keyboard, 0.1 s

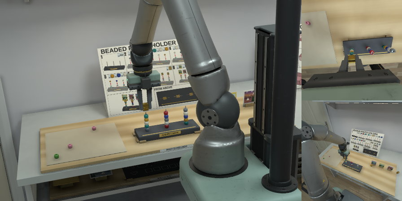R -55 549 1389, 0 100 0, 97 0 25, 20. Base. Camera 682, -2 36 93, 100 6 0

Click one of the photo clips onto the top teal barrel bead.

> f2 x19
